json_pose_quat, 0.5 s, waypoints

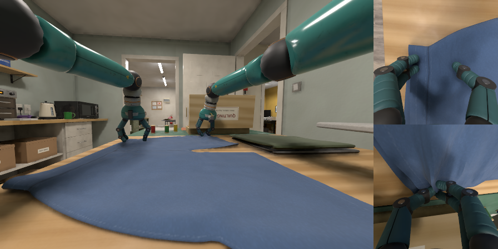R 795 -319 19, 40 4 -91, 16 98 11, 0, tips 0 -7 143, 12 7 144, -12 6 144. L 752 25 19, 31 0 -95, -18 -98 -5, 63, tips 0 40 145, 12 -39 146, -12 -40 146. Base. Camera 174 -27 110, 95 -30 -6, -30 -95 0
{"right": {"position": [0.795, -0.319, 0.019], "rotation": [0.204, 0.090, 0.974, 0.038], "gripper": 0.000, "thumb": [0.000, -0.007, 0.143], "index": [0.012, 0.007, 0.144], "middle": [-0.012, 0.006, 0.144]}, "left": {"position": [0.752, 0.025, 0.019], "rotation": [0.013, -0.983, 0.094, -0.156], "gripper": 0.063, "thumb": [0.000, 0.040, 0.145], "index": [0.012, -0.039, 0.146], "middle": [-0.012, -0.040, 0.146]}, "base": [0.000, 0.000, 0.000]}

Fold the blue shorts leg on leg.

{"right": {"position": [0.796, -0.319, 0.017], "rotation": [0.204, 0.089, 0.974, 0.038], "thumb": [0.000, 0.014, 0.130], "index": [0.012, -0.010, 0.136], "middle": [-0.012, -0.008, 0.136]}, "left": {"position": [0.751, 0.023, 0.016], "rotation": [0.020, -0.984, 0.093, -0.153], "gripper": 0.015, "thumb": [0.000, 0.016, 0.141], "index": [0.012, -0.019, 0.144], "middle": [-0.012, -0.019, 0.144]}}
